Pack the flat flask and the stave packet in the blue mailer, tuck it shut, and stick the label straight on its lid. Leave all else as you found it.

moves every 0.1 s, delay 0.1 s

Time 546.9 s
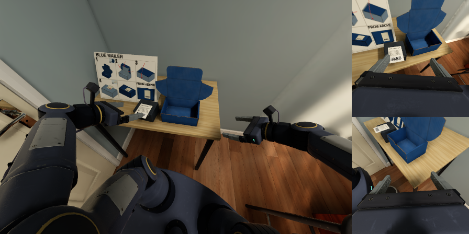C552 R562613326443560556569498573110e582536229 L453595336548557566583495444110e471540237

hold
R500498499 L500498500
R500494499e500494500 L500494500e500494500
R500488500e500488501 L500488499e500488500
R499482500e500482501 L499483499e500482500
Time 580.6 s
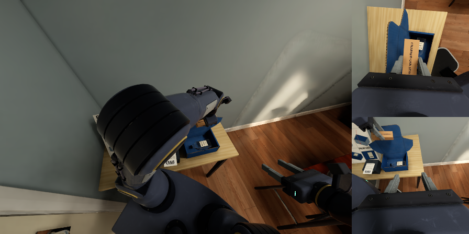C552 R589615285482564574597500524060e571556172 L541631343516596524527519406038e491535274

L511553499495503492500
L509553500494502492500
L506551500494502491500
L504546500495501491500
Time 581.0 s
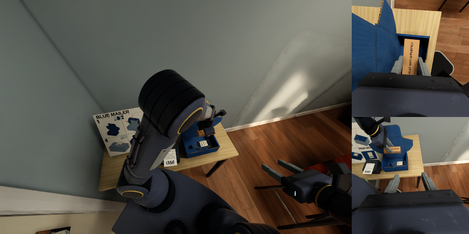C552 R589615285482564574597500524060e571556172 L546654341526595515524508403038e499540291

L501534500497500492500
L500522500498500495500
L500509500499500497500
hold
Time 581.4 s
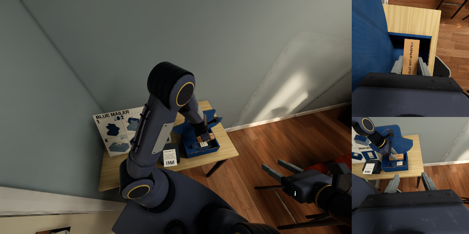C552 R589615285482564574597500524060e571556171 L548669341535593509524501403038e497546311

hold
hold
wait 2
L498500500
hold
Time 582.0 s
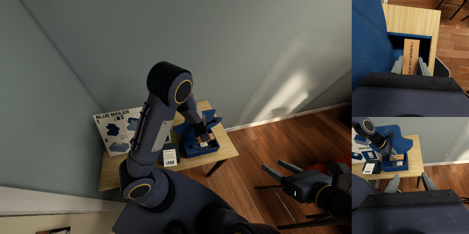C552 R589615285482564574597500524060e571556172 L548670341537593509524500403038e496547313

L498500500
hold
hold
hold
L499507499
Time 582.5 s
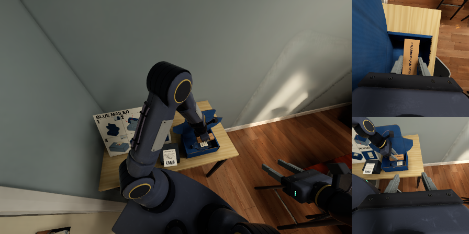C552 R589615285482564574597500524060e571556172 L548670341537593509524500403038e496547313

L499516499500501500500
L500525499
L500528499
L499525499
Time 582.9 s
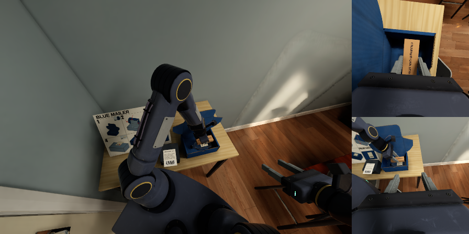C552 R589615285482564574597500524060e571556172 L548678341536593509523500403038e497551319

L499518500
L499513499
L499510499500500500516
hold
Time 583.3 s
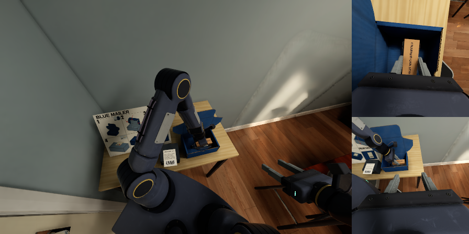C552 R589615285482564574597500524060e571556172 L548686341536593509523500403038e498559328

L499501499
hold
hold
L499499500
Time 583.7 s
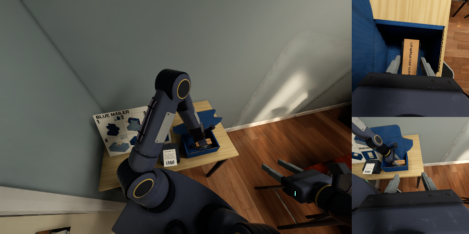C552 R589615285482564574597500524060e571556172 L548687341536593509523500403054e498560329

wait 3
R502503505499500499480 L499492499
R506507513497500499500 L499483499
R512513524494500499500 L499473500
R518518533492500498500 L499465499500499499500
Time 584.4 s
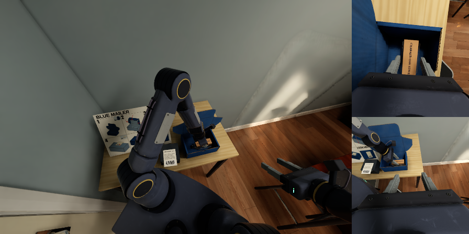C552 R591617287482566573597500524055e574553176 L548684341536593509523500403054e498557326

R520521538491501497500 L498456497500498495500
R520521539490501497500 L496450496502496491486
R520520538490501497500 L493446495503495488500
R518517534492500497500 L492445494503495488500
